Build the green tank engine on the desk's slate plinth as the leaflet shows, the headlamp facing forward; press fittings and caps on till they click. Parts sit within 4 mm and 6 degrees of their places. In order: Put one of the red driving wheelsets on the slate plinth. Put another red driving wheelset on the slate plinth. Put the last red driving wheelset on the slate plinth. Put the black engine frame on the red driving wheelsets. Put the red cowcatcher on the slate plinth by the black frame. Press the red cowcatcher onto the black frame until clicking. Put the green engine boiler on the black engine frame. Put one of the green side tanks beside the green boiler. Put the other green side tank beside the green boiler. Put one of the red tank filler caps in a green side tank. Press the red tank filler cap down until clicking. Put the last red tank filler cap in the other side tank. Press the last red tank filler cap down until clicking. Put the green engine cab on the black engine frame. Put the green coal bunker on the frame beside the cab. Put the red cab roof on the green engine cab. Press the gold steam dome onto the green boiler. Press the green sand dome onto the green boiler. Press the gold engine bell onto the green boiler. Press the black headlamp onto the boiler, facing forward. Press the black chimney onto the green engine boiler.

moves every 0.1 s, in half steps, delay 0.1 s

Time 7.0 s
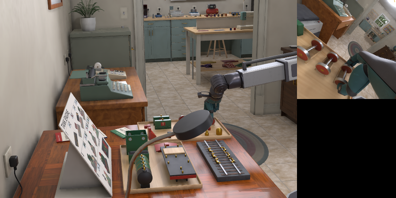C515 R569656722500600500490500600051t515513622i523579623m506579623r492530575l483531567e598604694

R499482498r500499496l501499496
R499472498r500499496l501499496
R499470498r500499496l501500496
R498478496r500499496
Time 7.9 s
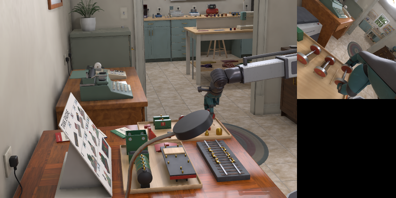C515 R569649722500600500490500600050t515513622i523578623m507578623r492528566l483531558e598598694

R498472496
R498460487502496499500
R497460472502490499500
R496472448500482500500
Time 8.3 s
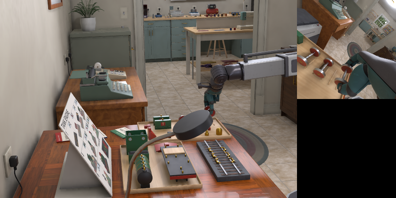C515 R569644721500600500489500599050t515513622i523578623m507578623r492529564l483531556e599593693

R496490424499474498500
R496500406499466498500
R495504400500464500500
R496506397500464500500
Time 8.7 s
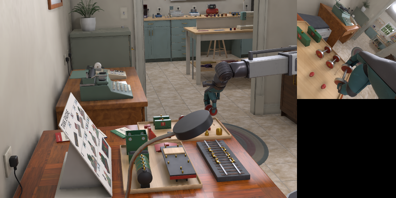C515 R568640709501600500474500597050t515513622i523578623m507578623r492529564l483531556e602590682

R495506395498462501500
R496506397498462501500
R496508397498462501500
R495508395500464500500
